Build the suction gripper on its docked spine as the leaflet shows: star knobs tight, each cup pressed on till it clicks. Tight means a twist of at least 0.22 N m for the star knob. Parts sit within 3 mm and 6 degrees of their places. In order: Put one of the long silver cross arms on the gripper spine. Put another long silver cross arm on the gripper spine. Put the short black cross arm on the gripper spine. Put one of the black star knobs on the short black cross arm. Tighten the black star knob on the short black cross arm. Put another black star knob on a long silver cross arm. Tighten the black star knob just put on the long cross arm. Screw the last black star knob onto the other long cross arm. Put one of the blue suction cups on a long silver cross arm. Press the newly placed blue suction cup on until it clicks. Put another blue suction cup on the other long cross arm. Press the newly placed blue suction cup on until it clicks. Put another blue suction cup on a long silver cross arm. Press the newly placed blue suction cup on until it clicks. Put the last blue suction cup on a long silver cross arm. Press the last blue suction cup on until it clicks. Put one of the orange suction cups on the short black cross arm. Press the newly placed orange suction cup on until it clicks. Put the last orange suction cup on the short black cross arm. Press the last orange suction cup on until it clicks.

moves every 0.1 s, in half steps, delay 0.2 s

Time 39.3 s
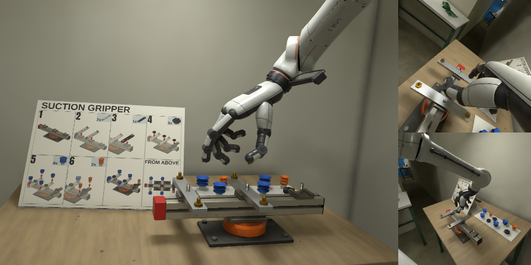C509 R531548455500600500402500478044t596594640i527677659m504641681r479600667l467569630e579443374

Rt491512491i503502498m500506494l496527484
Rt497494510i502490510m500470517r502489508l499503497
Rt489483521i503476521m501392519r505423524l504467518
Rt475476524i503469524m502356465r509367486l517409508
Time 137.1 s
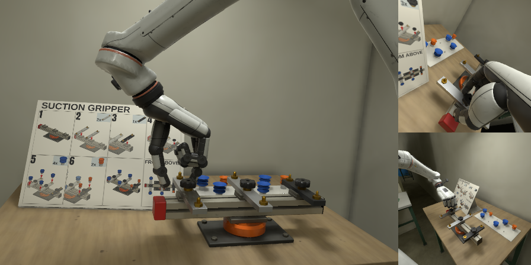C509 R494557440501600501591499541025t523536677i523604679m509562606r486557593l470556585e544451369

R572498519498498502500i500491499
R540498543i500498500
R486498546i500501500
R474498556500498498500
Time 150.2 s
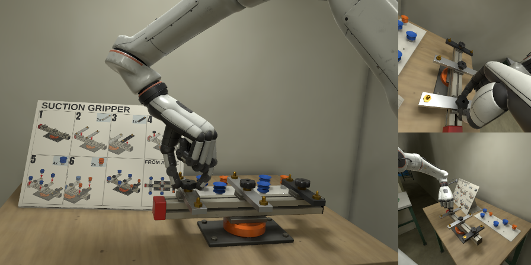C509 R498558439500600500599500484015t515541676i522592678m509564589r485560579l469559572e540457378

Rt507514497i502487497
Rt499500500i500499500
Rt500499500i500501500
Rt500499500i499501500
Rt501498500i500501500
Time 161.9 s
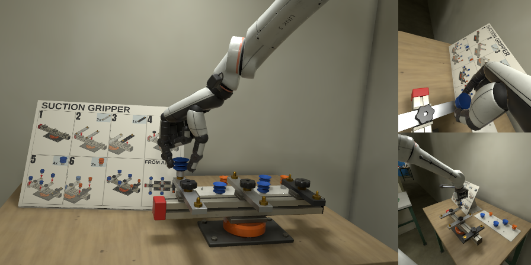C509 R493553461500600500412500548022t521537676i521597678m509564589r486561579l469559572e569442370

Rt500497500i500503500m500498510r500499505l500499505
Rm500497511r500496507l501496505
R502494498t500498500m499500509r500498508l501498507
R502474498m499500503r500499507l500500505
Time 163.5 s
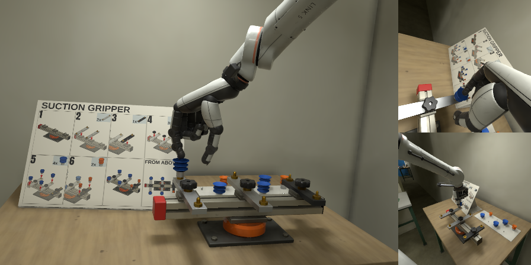C509 R500547458498600501412497548028t521532676i522599677m509562605r486557594l470555584e575439363

hold
R505524497t501497501i500508502
R505508497i500509502
R504490499t500497500
R506482511i500508501
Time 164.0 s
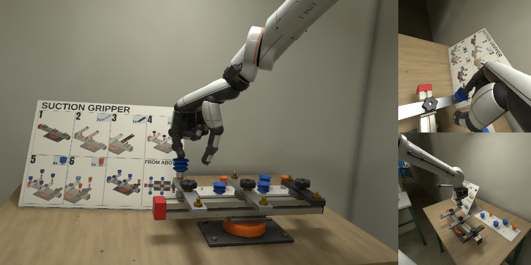C509 R500547457497600501412497548030t521530677i522600677m509562605r486557594l470555584e575439362

R511478527i500502500
R522490550500498498500i500498499
R532504570i500496499
R539518584500494500500
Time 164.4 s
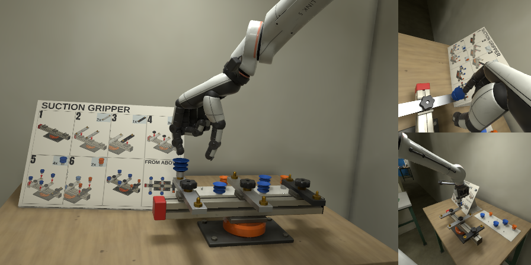C509 R502543461500600500412500547036t521528676i522608679m509562605r486557594l470555584e574440365

R539524584500490500500
R537530584500488500500
R538534582502488500500
R536542579502488500500
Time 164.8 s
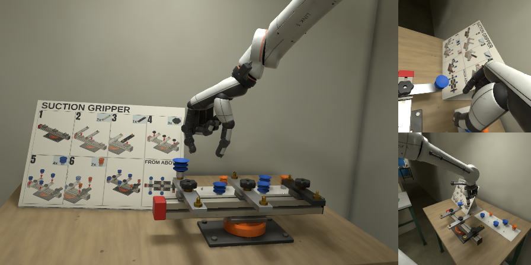C509 R509547477500600500410501543034t521528676i522605678m509562605r486557594l470555584e573444377

R535548575502490502500
R531558566502492502500
R527564555502494500500
R517560534
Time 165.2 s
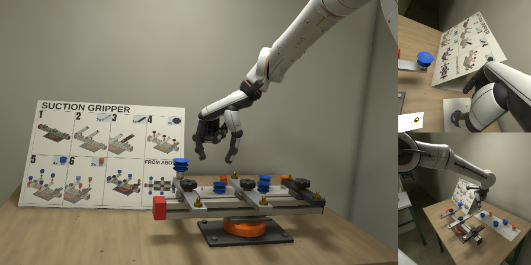C509 R518558497500600499406500534034t521528676i522605678m509562605r486557594l470555584e572458399

R509548516
R501522504
hold
hold
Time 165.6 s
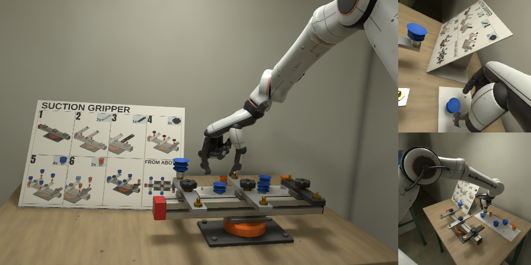C509 R522570504500600499405500532034t521528676i522605678m509562605r486557594l470555584e572464406

R501498496
R501502496
R503510488
R502520482
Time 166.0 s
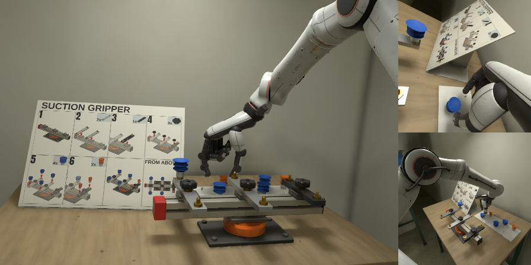C509 R522570504500600500405500532034t521528676i522605678m509562605r486557594l470555584e572464406

R501530486
R502536492
R501530496
R501520496
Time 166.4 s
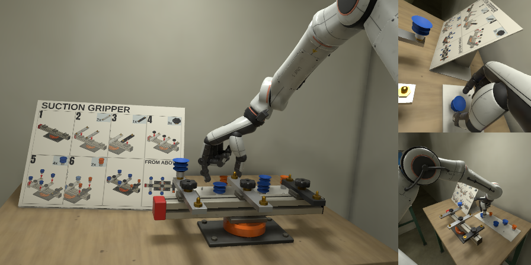C509 R522576502500600500405500532034t521528676i522605678m509562605r486557594l470555584e572464406

R500510498
R500502498
hold
Rt500502500i499498500
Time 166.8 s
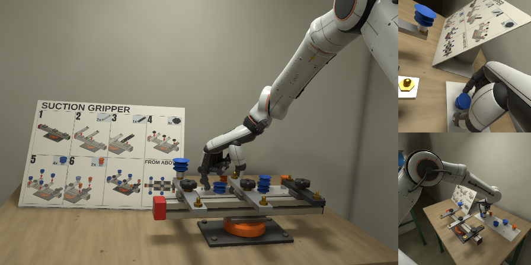C509 R522580502500600500405500532034t521528676i522605678m509562605r486557594l470555584e572466407

Rt500508500i499492500
Rt500511500i500488500
Rt500511500i500488500
Rt500499500i500498500
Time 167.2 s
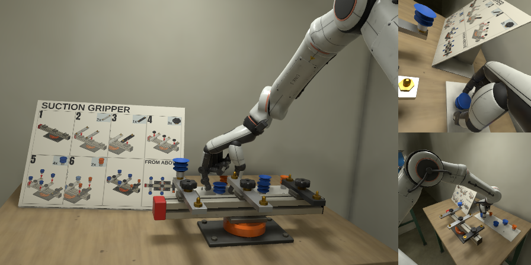C509 R522580502500600500405500532027t521533676i521600678m509562605r486557594l470555584e572465407

Rt501502499i501496498m500500498r500500498l501500498
Rt501505499i501493498m500499495r500500496l501501496
Rt501508499i501493499r500500496
Rt500507499m500500495r500500496l501501496
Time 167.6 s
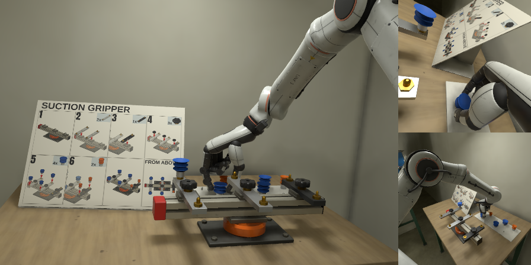C509 R522580502500600500405500532019t522537676i522593677m509562604r486557593l470556583e572465407

Rm500500495r500500496l501501497
Rt500507499i500493499r500500496l500501497
Rm500500496r500501496l500501497
Rm500500496r500501496l500501497
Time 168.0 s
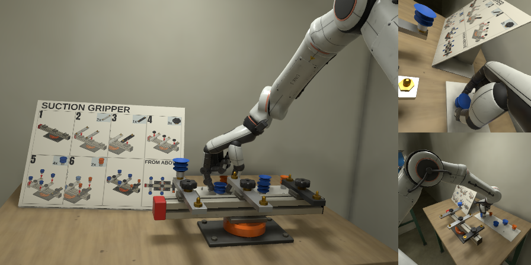C509 R522580502500600500405500532017t521539676i522592678m509562597r486557587l470557578e572465407

hold
R498498498i501493498m500501496r499501496l500501497
hold
hold
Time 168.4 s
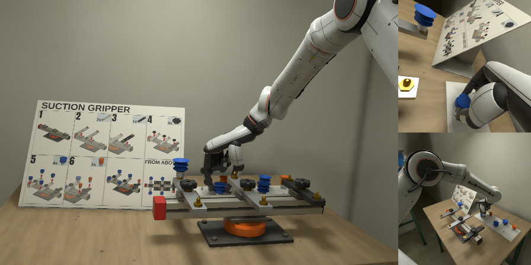C509 R522580501500600500405500532016t521540676i521592678m510562592r486558582l470558574e572465407

Rm500501498r500502498
hold
R500486498
R500466498
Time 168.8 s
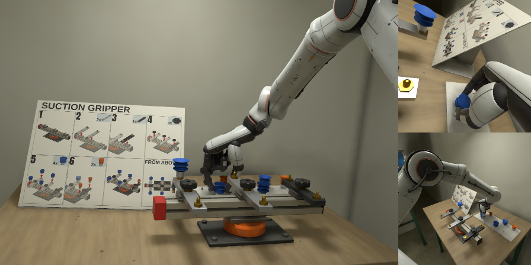C509 R521580501500600500405500532016t521540676i522591678m510563589r486560580l469559573e572465407

R502440492t501508499r499501499l500500499
R503420484
R506410471500498500500
R507412457
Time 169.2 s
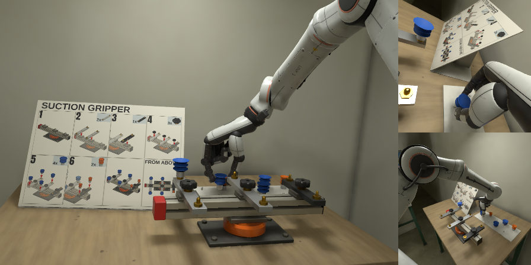C509 R522571501500600500405500532016t521540677i522591678m510564589r486561579l469559572e572462404

R508420442
R510428433
R512440425
R514452417
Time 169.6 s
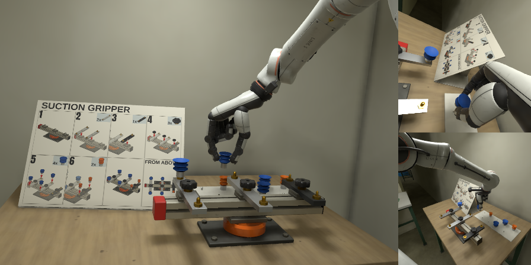C509 R523551489500600501405499531015t522541677i522591678m510564589r485561579l469559572e575449388

R512470425
R510494445
R505508468
R503506486
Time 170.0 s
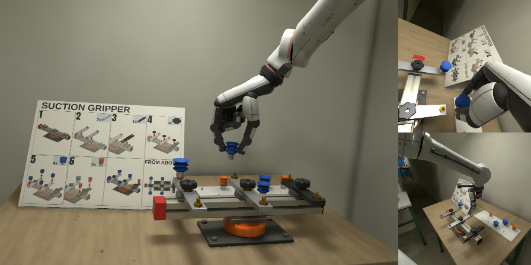C509 R526544474500600502405499531015t522541677i522591678m510564589r485561579l469559572e578442373

hold
hold
R500498498498500500500
hold
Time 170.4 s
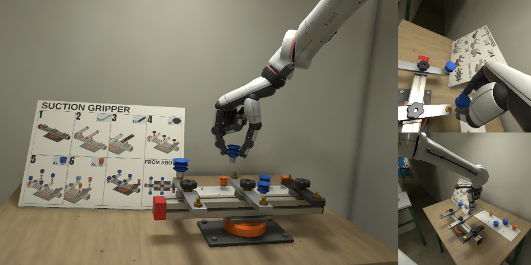C509 R526545472500600500405500531015t522541677i522591678m510564589r485561579l469559572e578442373

hold
R504510489499500496500
R509520479498500491500
R508524483
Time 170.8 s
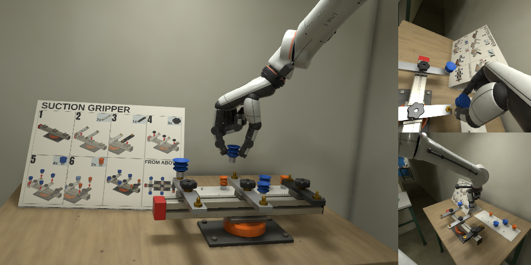C509 R526545472500600499405501531015t522541677i522591678m510564589r485561579l469559572e578442373

R504522491t500506498i501493498
R503522497
R501520496
R500512498
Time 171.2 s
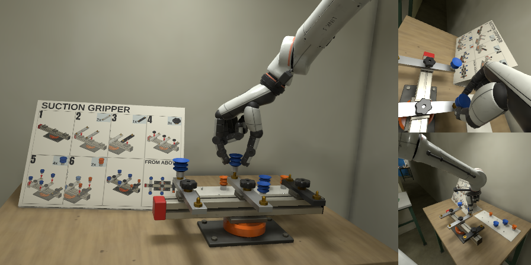C509 R527551469504600498405504531015t522541676i522591677m510564589r485561579l469559572e578442373

hold
hold
hold
R502500498
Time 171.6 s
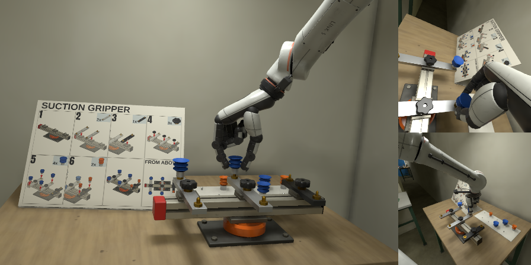C509 R527553469504600498405504531014t521541676i522590677m510564589r485561579l469559572e578443374

R502504498502500500500
R503504497
R501504496502500502500
R502502498
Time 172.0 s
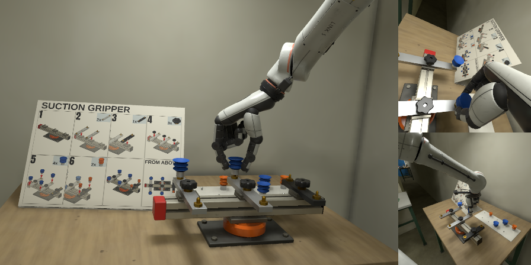C509 R527554469504600499405504531015t521541676i522591677m510564589r485561579l469559572e578443374

hold
hold
Rt500505499i500495499
Rt500502500i500498500
